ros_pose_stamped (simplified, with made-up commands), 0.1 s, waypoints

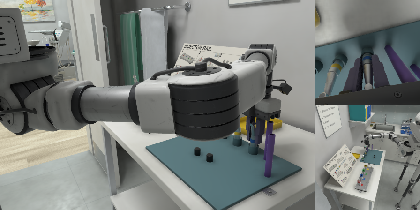R 746 -200 48, 0 0 -100, -17 -99 0, 18. Base. Camera 155 -544 370, 57 76 -32, 79 -61 -5
pose: {position: {x: 0.7460, y: -0.2001, z: 0.0478}, orientation: {x: 0.997, y: -0.083, z: 0.002, w: 0.000}}
gripper: {position: 0.0176}
base: {forward: 0.0000, left: 0.0000, turn_left: 0.000}

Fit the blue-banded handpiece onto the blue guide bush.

pose: {position: {x: 0.7459, y: -0.1999, z: 0.0481}, orientation: {x: 0.997, y: -0.084, z: 0.002, w: 0.002}}
gripper: {position: 0.0139}
base: {forward: -0.0004, left: -0.0004, turn_left: 0.000}
